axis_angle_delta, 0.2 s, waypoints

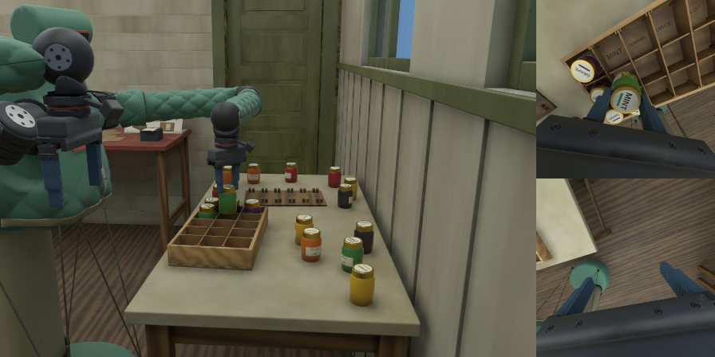R 484 -625 314, 0 0 -100, 0 -100 0, 110. L 598 -22 148, 0 0 -100, -63 -78 0, 46. Base. Camera 893 -1303 526, -13 96 -26, 99 14 0

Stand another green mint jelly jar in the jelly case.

right rotation: -0.71 -0.71 0.03 0.1
left position: 0.0 0.0 -3.0; rotation: -0.31 -0.56 0.77 0.1; gripper: 3.6
base: 0.0 0.0 0.0
